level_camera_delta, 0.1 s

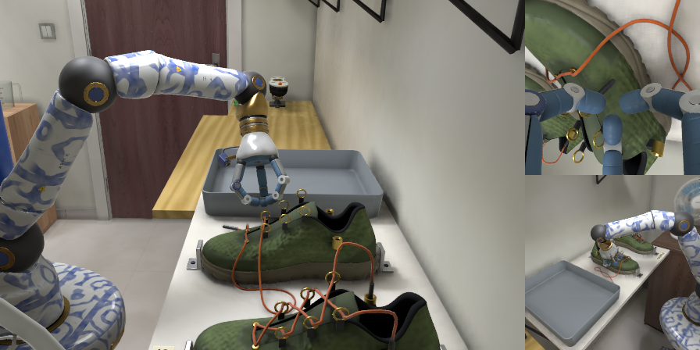R 6 394 819, 13 84 -53, 90 12 41, 15, tips 0 -15 133, 13 8 133, -13 8 133. Base. Camera 1567, 0 37 93, 100 -1 0

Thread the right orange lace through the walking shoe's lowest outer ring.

R499505502492492510501t500500500i500500500m500500499 B500500500
